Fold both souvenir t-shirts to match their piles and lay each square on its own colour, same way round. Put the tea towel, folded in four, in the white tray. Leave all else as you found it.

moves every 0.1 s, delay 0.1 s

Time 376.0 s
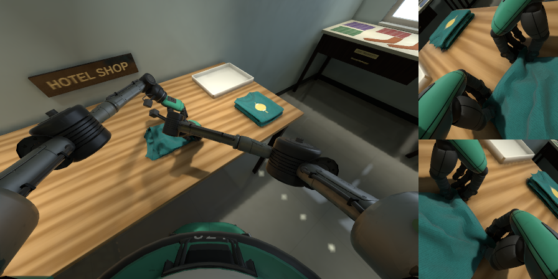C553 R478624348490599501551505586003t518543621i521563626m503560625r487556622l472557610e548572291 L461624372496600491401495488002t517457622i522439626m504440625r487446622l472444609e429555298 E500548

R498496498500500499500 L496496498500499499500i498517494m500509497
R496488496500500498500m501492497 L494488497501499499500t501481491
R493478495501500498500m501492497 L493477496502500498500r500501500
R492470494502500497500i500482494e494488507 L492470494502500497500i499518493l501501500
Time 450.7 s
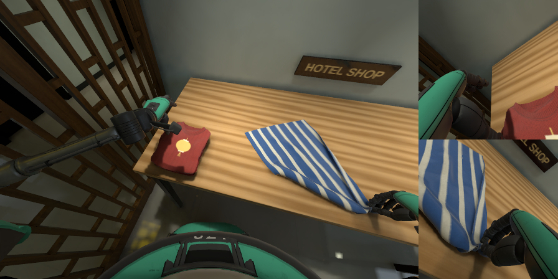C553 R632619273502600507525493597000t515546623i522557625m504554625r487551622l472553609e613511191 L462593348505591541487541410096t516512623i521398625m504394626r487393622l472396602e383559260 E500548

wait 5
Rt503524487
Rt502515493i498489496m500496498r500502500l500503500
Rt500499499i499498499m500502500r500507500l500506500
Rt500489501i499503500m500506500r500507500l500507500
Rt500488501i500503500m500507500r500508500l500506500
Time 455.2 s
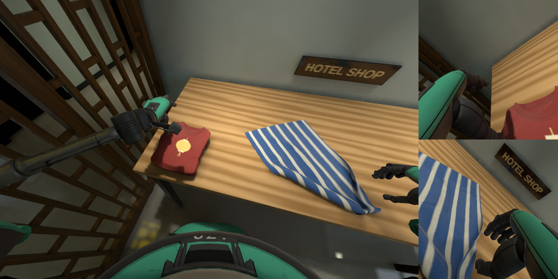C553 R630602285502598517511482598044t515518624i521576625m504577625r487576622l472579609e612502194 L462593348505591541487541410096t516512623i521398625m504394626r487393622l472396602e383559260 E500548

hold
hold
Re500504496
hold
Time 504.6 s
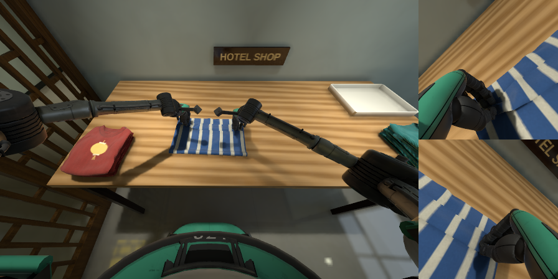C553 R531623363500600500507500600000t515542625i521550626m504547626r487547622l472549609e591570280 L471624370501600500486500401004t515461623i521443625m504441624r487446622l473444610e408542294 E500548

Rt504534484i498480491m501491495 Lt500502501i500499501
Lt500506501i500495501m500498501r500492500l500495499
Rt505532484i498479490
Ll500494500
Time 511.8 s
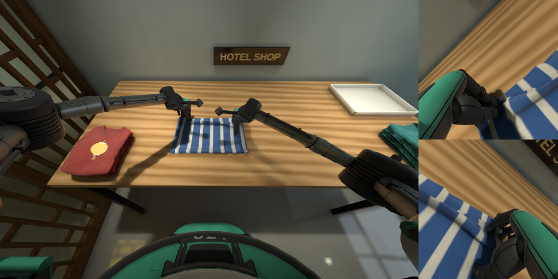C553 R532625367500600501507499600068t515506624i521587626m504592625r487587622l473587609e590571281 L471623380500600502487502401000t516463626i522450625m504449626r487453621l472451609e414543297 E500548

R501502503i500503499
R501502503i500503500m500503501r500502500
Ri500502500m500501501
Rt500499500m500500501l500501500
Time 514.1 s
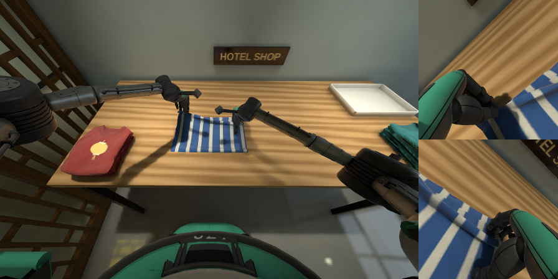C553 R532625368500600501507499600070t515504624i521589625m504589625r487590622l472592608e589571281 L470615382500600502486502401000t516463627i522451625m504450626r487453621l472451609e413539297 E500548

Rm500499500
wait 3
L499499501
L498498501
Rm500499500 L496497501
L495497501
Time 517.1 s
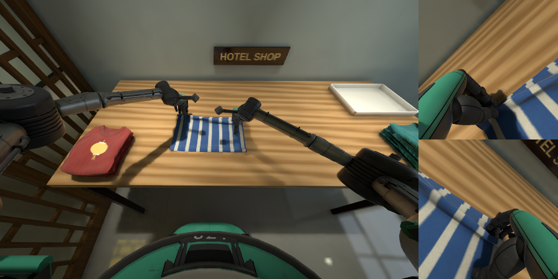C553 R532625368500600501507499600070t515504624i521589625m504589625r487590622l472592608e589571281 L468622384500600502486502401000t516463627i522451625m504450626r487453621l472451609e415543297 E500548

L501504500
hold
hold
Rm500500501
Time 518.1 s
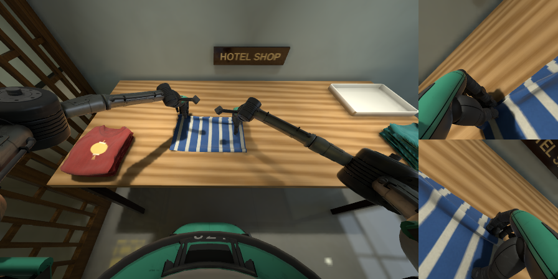C553 R532625368500600501507499600070t515504624i521589625m504589625r487590622l472592608e589571281 L468624385500600502486502401001t515463626i521449626m504446626r487447621l473446609e416544298 E500548

L501500503t499496497i500494499m500499499r500498500l499497500
Lt500503497i500489496m500494499r500494500l500493500e502497501
Lt500510500i500490499m500490500r500491500l500490500
Lt500511502i500491501m500490501l499490500
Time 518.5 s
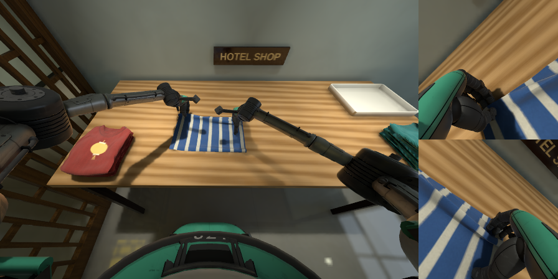C553 R532625368500600501507499600070t515504624i521589625m504589625r487590622l472592608e589571281 L468624386500600502486502401011t515465623i521438623m504440625r487440621l473438609e417543298 E500548

Lt500508502i500496502r500493500l500493500
Rm500501500
Lt500501500
hold
hold
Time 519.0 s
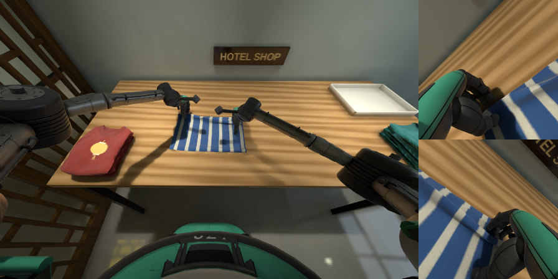C553 R532625368500600501507499600070t515504624i521589625m504590625r487590622l472592608e589571281 L469624386500600502486502401024t515472625i521434625m504434626r487433621l473431609e417543298 E500548

hold
R501498500t500501500i500498500r500496500l500496501 L501496500t500505500i500495500m500495500r500495500l500495500
R501492500t500509500i500494500m500498500r500493500l500493501 L501491500500501500500t500510500i500490500m500490500r500490500l500490500
R501485500500498501500t501518500i500490501m500495500r500494500 L501485500500502500500
R500479499500496501500t501523498i500487500m500492499r500496500l500497500 L500482498500504500500
R497477497500493500500t500499500i500499500m500499500r500501500l500502500 L498480497501507500500
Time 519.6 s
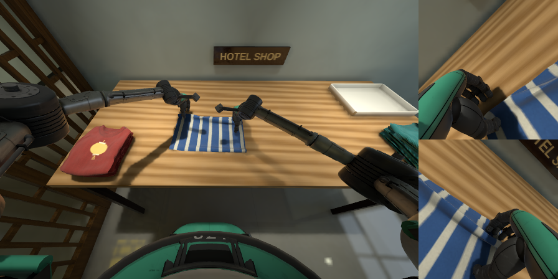C553 R532621368500600501505499600053t515516624i521582625m504586625r487583622l473585609e591569281 L469619386500600502484502401042t515481625i521425625m504424626r487424621l473422609e415541297 E500548

R494478495501491500500t499488500i500506500m500501500r500503500 L496480496501509499500
R491481493501490500500m500502501l500503500 L493481495501512499500
R489484491501488500500t500493500l500501500 L490484493501514500500
R488487489500488500500 L489487492502514500500e483491491
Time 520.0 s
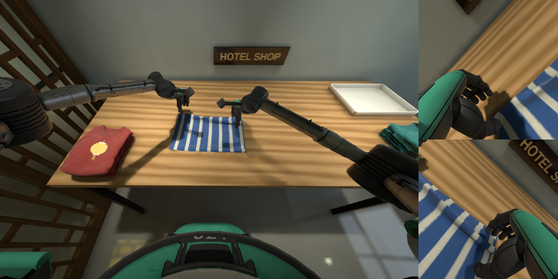C553 R529612365500600502492498600061t515509624i521585626m504586625r487586622l472588609e593566281 L467612384501600503469503405044t515482625i521424625m504424626r487423621l473421609e408537295 E500548

R488489489500488500500 L489488493502514499500
R489492491500490501500 L491491494501512499500
R492496493500493501500 L493496496500508499500
L497498498500504500500
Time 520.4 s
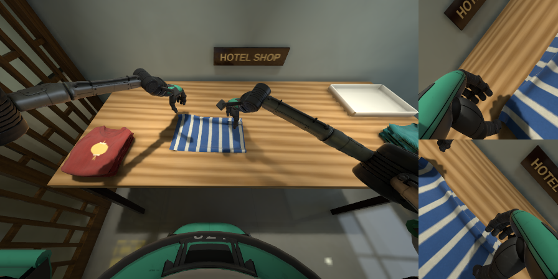C553 R524608362499600502476498597062t515508624i521585626m504586626r487586622l472588609e595565281 L463608381503600505452506413044t515482625i521424625m504424626r487423621l473421609e403536292 E500548

R500499499500499500500
hold
hold
hold
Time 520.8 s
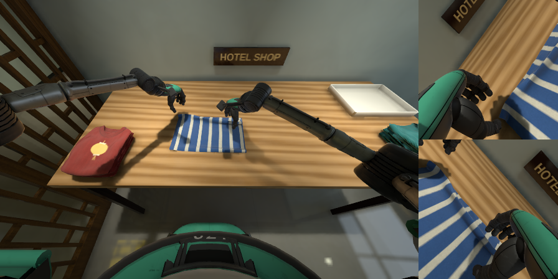C553 R524608361499600502475498597062t515508624i521585626m504586626r487586622l472588609e595565280 L462607381503600505450506414044t515482625i521424625m504424626r487423621l473421609e403536291 E500548

hold
B502498500
B509492500
B517486501
B522483501
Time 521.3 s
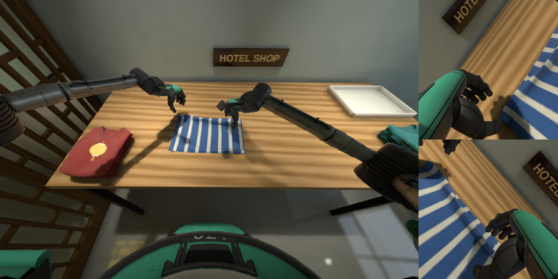C552 R524607361499600503475497597062t515508624i521585626m504586626r487586622l472588609e596565282 L463607382503600506450506414044t515482625i521424625m504424626r487423621l473421609e404536293 E500548

R502503503 L502502503 B520484501
B513490500
hold
hold
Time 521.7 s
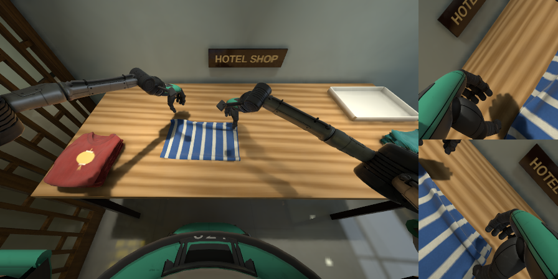C553 R523609360498600502475498597062t515508624i521585626m504586626r487586622l472588609e594565279 L462608381502600505450505414044t515482625i521424625m504424626r487423621l473421609e402536290 E500548

hold
hold
hold
hold
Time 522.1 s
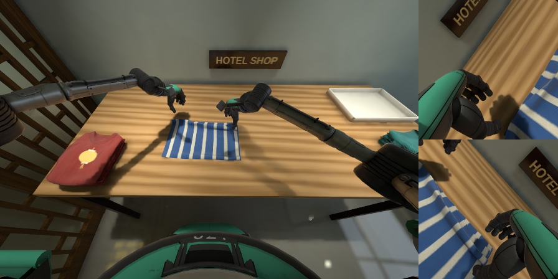C553 R523608361499600502475498597062t515508624i521585626m504586626r487586622l472588609e595565280 L462607381503600505450506414044t515482625i521424625m504424626r487423621l473421609e402536291 E500548

hold
hold
hold
hold
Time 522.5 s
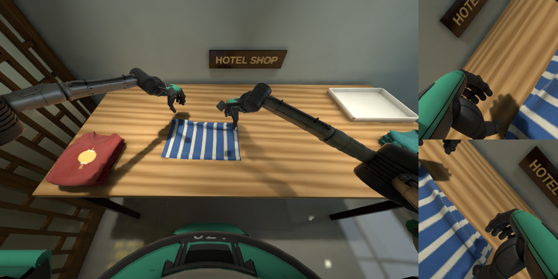C553 R524608361499600502475497597062t515508624i521585626m504586626r487586622l472588609e595565281 L462607381503600505450506414044t515482625i521424625m504424626r487423621l473421609e403536292 E500548

R495500496500497500500t500503500i500498500m500497500r500497500l500498500 L500500499500503500500i500501500m500501500r500501500l500501500
R488499491500493500500t500506500i500492500m500491500r500492500l500492500 L499500497500507500500
R480499485500488500500i500490500m500495500r500495500l500491500 L498500495500511500500t500499500
R474498482500485500500t500505500i500495500m500494500r500495500l500497500 L497500494500513500500t500499500
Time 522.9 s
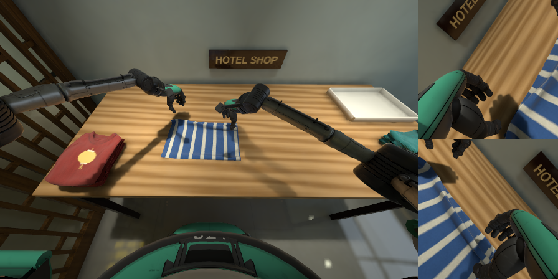C553 R519608357499600502465498594051t515513624i521578626m504579626r487580622l472580610e595566280 L462608380503600505442506419043t515482624i521425625m504425626r487424621l472422609e402537290 E500548

R471498482500484500500t500504500i500497500m500496500r500496500l500498500 L497500494500514500500
R470499482500483500500t500504500 L497501494499515500500
R471500482500483500500t500501500i500498500 L498501494499515500500
R471499483500484500500t500508499i500495499m500497499 L498501494500514500500
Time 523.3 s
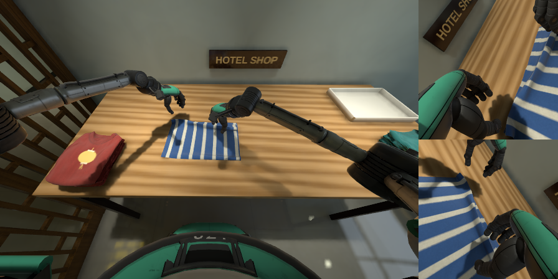C553 R506608350499600502444498583044t515517624i521575626m504576626r487576622l472578610e592566282 L461608377504600503426505433042t515482625i521425625m504425626r487424621l472422609e401541289 E500548

R469499484500484500500t500502500i500499500m500499500 L498501494500514500500
R469499485500483500500i500501500m500501500 L497501495500514501500
R469499486500483500500 L498502495500514501500
R468500486499484500500m500501500e483498511 L498502495500514500500
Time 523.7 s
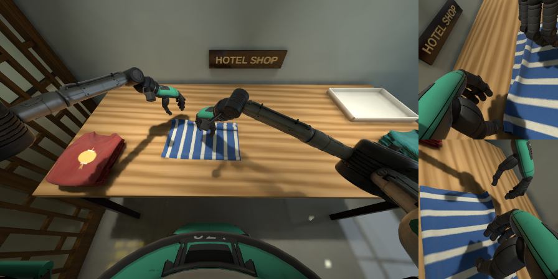C553 R493607343499600502425498566041t515519624i521575625m504575626r487576622l472578610e586567286 L460608375504600503414505449042t515482625i521425625m504425626r487424621l472422609e402544290 E500548

R467501486499484500500t500499500 L498503494499513500500
R468501488500484500500 L498503495499513500500
R467503488500484500500 L499504495500513500500
R466504489500483500500 L499505495500513501500e508501505
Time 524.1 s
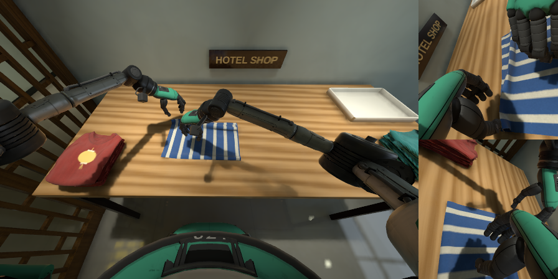C553 R479608338499600501412499547042t515518624i521575625m504576626r487576622l472578610e576567290 L459610373504600501406505467042t515482625i521425625m504425626r487424621l472422609e405546291 E500548

R465505489500483500500 L498505495500513501500e509500506
R465506490500484500500 L498505496500513500500
R465507490500484500500 L498506496500513500500
R465508491500484500500 L499506496500512501500
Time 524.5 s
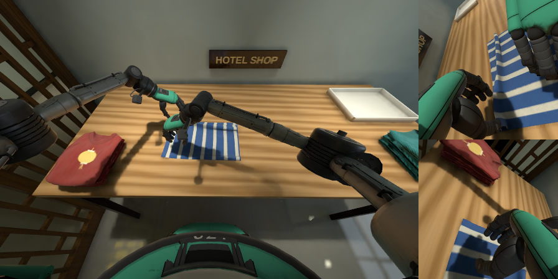C553 R464611334500600500403500524042t515518624i521575625m504576626r487576622l472578610e563567293 L458612371504600501401504486042t515482625i521425625m504425626r487424621l472422609e409547293 E500548

R471506493500487500500 L499506497500510501500
R480504495500491500500 L499504498500507500500
R490502497 L500502498
R497501499500499501500
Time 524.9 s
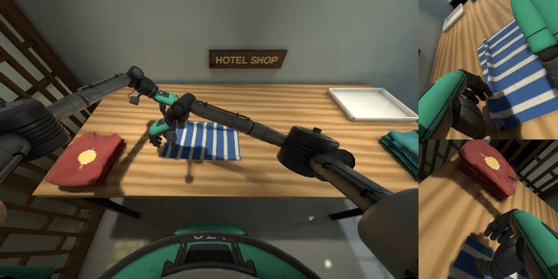C553 R455614332501600500400501510042t515518624i521575625m504576626r487576622l472578610e554566294 L458614370504600501400504497042t515482625i521425625m504425626r487424621l472422609e412548294 E500548

hold
L500499500
hold
hold
hold
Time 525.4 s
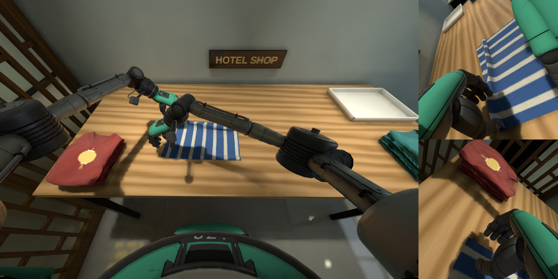C553 R455614332500600500400500510042t515518624i521575625m504576626r487576622l472578610e554567294 L458614370504600500400504497042t515482625i521425625m504425626r487424621l472422609e412548294 E500548

L500499500
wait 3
R500502500 L499503500500501500500
R501506499 L499507500
R501511499 L499512500499501501500
R502515500 L499515500500501501500
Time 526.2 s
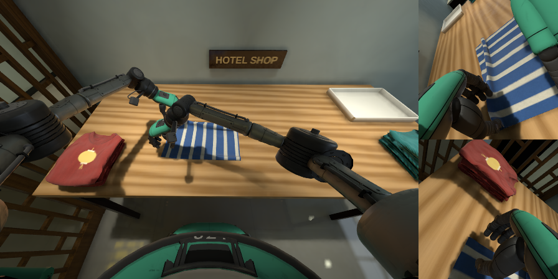C553 R455616331500600500400500510042t515518624i521575625m504576626r487576622l472578610e554568294 L458616370504600500400504498042t515482625i521425625m504425626r487424621l472422609e414550295 E500548

R502516500501499500500 L499516500500502501500
R502515499 L498516500
R502512499 L498513499500502500500
R501508500 L499509499
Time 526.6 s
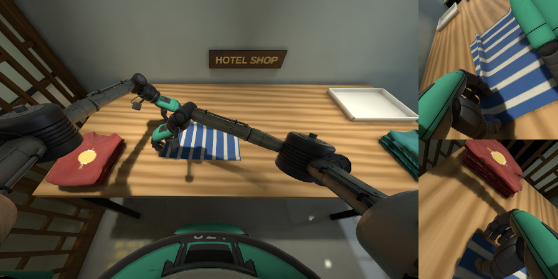C553 R456622331500600500400500509042t515518624i521575625m504576626r487576622l472578610e554570292 L457623370503600500400503500042t515482625i521425625m504425626r487424621l472422609e418552296 E500548

R500504500 L500504500
hold
hold
hold
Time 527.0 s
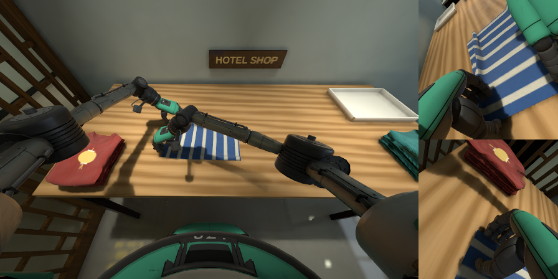C553 R456624331500600501400500509042t515518624i521575625m504576626r487576622l472578610e554570292 L457625370503600500400503501042t515482625i521425625m504425626r487424621l472422609e419553296 E500548

R500501499 L500501500
R501502500
R501503500 L500502499
R500503500 L500502499
R500504499 L500502500r501500500
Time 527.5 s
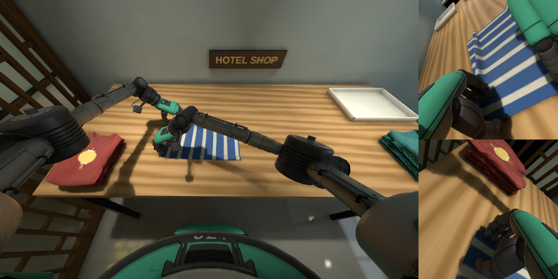C553 R456625331500600501400500509042t515518624i521575625m504576626r487576622l472578610e553571291 L457625370503600500400503501042t515482625i521425625m504425626r487425621l472422609e419553296 E500548

R500504500 L500501500
R501504500t500505500i500498500m500499500r500495500l500496500 L501501500t500497500i500502500m500501500r500505500l500505500
R501505500t501515497i500493499m500496499r500494500l500493500 L501502500t501489498i500506499m500503499r500506500l500506500
R502504500t502526494i500487498m500493499 Lt500496500i500504500m500505500r500503500l500503500
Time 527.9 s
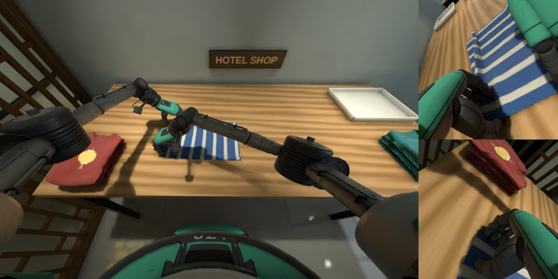C553 R456626331500600501400499509040t515519624i521574625m504575625r487574622l472576610e553571291 L457626370503600500400503501040t515480625i521426625m504425625r488427621l472425609e420554296 E500548

R502504500t503530490i500484496m500491498r500496500l500496500 L501501500t501490498i500505499m500504499r500504500l500503500
R503503500t502522492i500486496m500492498r500495500l500496500 L502502500t501481495i500510498m500506499r500504500l500504500
R503503500t501511496i500490497m500493499r500494500l500494500 Lt503471490i499515496m500509498r500504500
R503503500t501506499i499492499m500494500r500494500l500494500 L501502500i499513496m500508498r500503500l500504500
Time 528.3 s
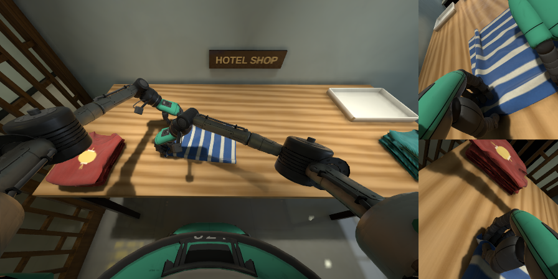C553 R457626331500600501400500509001t517547617i521561623m504565623r487567622l472570610e554571291 L458626370503600500400503501017t516464621i521435624m504431624r488432621l472430609e420554296 E500548

Rt501505499l500495500 L501502500t501485494i500511497m500507498r500504500l500504500
R503504500t501508497i499490497m500495499r500496500l500496500 L501503500t501491497i500510498m500505500r500504500l500505500
Rt501507497i500490497m500495499r500496500l500496500 Lt501490496i500511497m500505499r500504500
R503504500t501510496i500488496m500495499r500496500 L501503501t501489496i499512497m500505500r500504500l500504500
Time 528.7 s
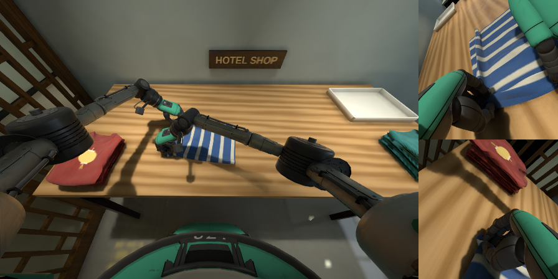C553 R457626331499600501400499509000t516547618i520560624m504561623r487561622l472563610e555572291 L458626370503600500400503501001t517454618i521439624m504438623r487437621l472435609e421554296 E500548

R504504500t502511496m500495499 L501503501t501487495i499513496m500506499r500504500l500503500
Rt502512495i500487496m500494499l500498500 L502503500l500503500
R503505500t502513494r500498500 Lt502486493i500514495m500507498r500503500l500503500
R503505500i500485495m500493498l500498500 L501503500t502485493r500503500
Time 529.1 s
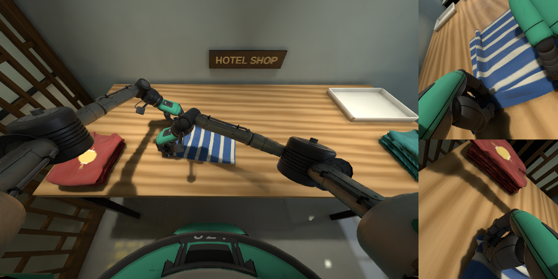C553 R458626331499600501400499509000t517548619i521560624m504560624r487558622l472560610e555572291 L459626370503600500400503501000t516454619i520440624m504439624r487441621l472439609e421554297 E500548

R504505500t502514494r500498500 L501503501m500507498
Rm501493498l501498500 L501503501i499515495
Ri499484494r500499500 L501503500l500501500
Rt501515493m501492497r500499500 L501503500t501484493m501507498r500501500
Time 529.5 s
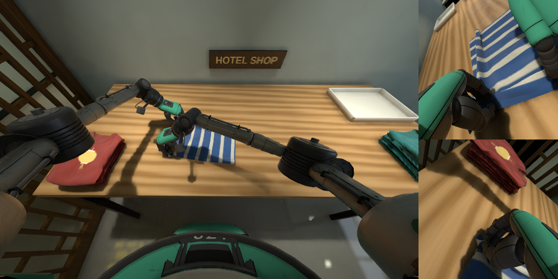C553 R458626332499600501400499509000t517548619i521561625m504560625r487556622l472558610e556572291 L459626370503600500400503501000t517454620i521440625m504440624r487443622l472441609e421554297 E500548

Ri499483494r500499500l500499500 Li500515494m501508497r500502500l501501500
R502505500m500491497r500499500 Lt502483492l501501500
Li499516494l500501500
R502505500r500499500 L500503500l500501500
Rl500499500
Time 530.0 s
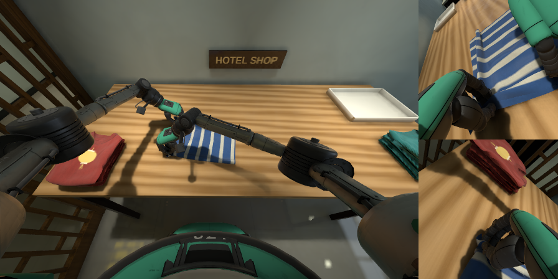C553 R458626331499600501400499509000t517548620i521560625m504560625r487555622l473557610e556572291 L459626370503600500400503501000t517454620i521440625m504440625r487444622l472443609e421554297 E500548

Rt502516492i499482493 Lr500501500
Lm500508497
hold
R502503500 L500501501t502482492
R502499500r500499500 L500497501l500501500
R502493500499500498500m501491496 L501491501500499499500i500517494r500501500
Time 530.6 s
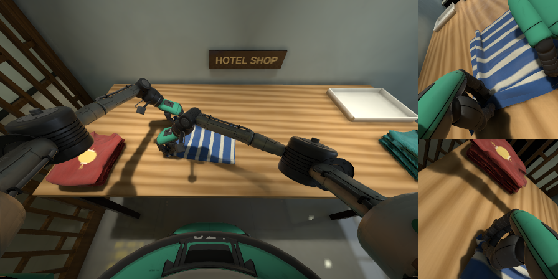C553 R459625331500600501400500509000t517547620i521560625m503559625r487554622l472556610e556571291 L459626370503600500400503501000t517454620i520439625m504441625r487445622l472443609e420554296 E500548

R502485500 L502484500t502482491m500509496
R501480499499501499500 L504480499500500498500i500518493r500502500l500501500
R503480499499501499500 L505480498500500497500t502481491i499518493
R505482499500501498500 L508481498500501497500
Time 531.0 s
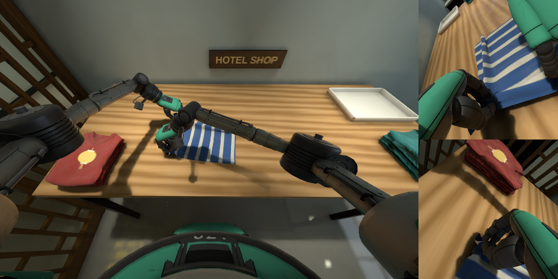C553 R460618331501600500400501510000t517547620i521560625m504559625r487553622l473556610e557569293 L461618370506600500400506500000t518454621i522440626m503442625r487447622l472444609e416552295 E500548

R506483499500501498500 L509482499500501497500i498519493m501508497
R506486499499501498500 L510485499499501497500m501508497l500501500
R505489499 L508489499t501481490r500501500
R503493499500500499500 L505493499500501499500t501480490i499520492m501509496l500501500
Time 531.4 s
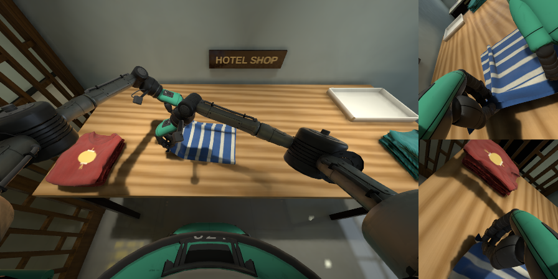C553 R462612331504600499401504511000t517547620i521560625m504559625r487553622l473556610e559567294 L465612369509600499400509502000t517454621i521440626m503443625r487447622l472445609e415550295 E500548

Ll500501500
hold
hold
R500500499 L501500500
hold
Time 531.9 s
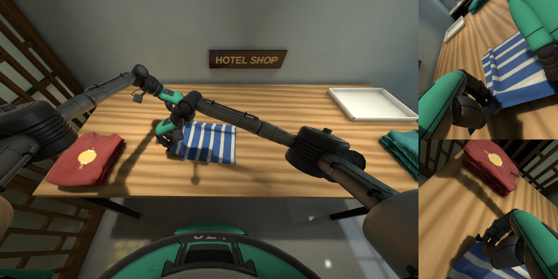C553 R462612330505600499401505511000t517547620i521560625m504559625r487553622l473556610e560566294 L465611369510600499401510502000t517454621i521440626m503443625r487448622l472446609e415550295 E500548

L502500500
hold
hold
L500500500
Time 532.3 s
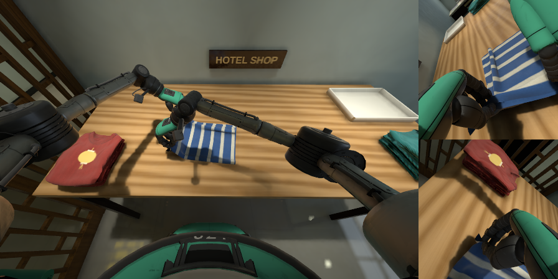C553 R462612330505600499401505511000t517547620i521560625m504559625r487553622l473556610e560566294 L466612369510600499401510502000t517454621i521440626m503443625r487448622l472446609e415550295 E500548

hold
R501499500
R503496500 L503496500500500499500
R506492500500501499500 L507493500500500498500
R510488500500501498500 L512489500500500496500
R514485500500500498500 L516486500500500496500
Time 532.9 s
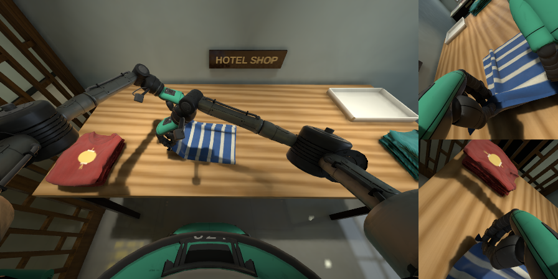C553 R464609331505600499401505512000t517547620i521560625m504559625r487553622l473556610e562565294 L468610369512599499401512502000t517454621i521440626m503443625r487448622l472446609e415550295 E500548

R516484500500501498500 L518485499500501496500e502495502
R517486500499501497500 L518486499500501495500e503495503
R517487499 L519488499500501495500
R518489499500501498500 L520489499500501496500
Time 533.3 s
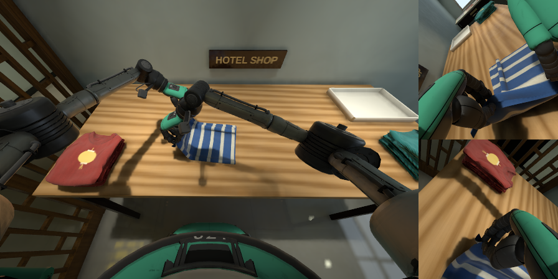C553 R471603331509600499401509513000t517547620i521560625m504559625r487553622l473556610e567563295 L475604369518598499402519503000t517454621i521439626m503443625r487448622l472446609e417548296 E500548

R519490498500501497500 L520490498500500496500
R520490497 L520490497500500496500
R520491497499501498500 L520492497500501496500
R521494497499501497500 L522494497500501496500
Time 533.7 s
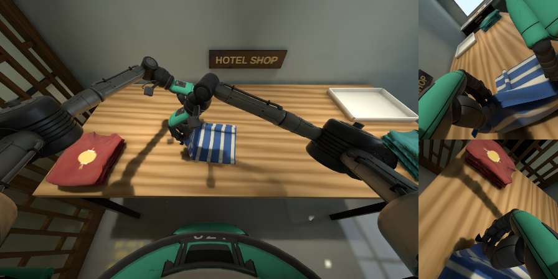C553 R480599330511599499402511514000t517547620i521560625m504559625r487553622l473556610e574561294 L484600368524597499403524504000t517454621i521439626m503443625r487448622l472446609e419549297 E500548

R521497496499500497500e516494498 L522497497500501496500
R521500496499500497500 L522500496500501496500
R521503497500500497500 L521503496500501496500
R521505497500500497500 L521505497500501496500
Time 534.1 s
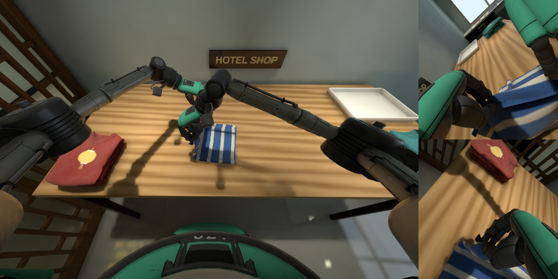C553 R489598328515599498402516515000t517547620i521560625m504559625r487553622l473556610e580559293 L494599366529596498405529506000t517454621i521439626m503443625r487448622l472446609e422551298 E500548

R521508497 L521507497500500496500
R521509497499500498500 L521509497500500496500e511505501
R521509497499500498500 L520510497500500496500
R520510497499500497500 L519510497500500496500
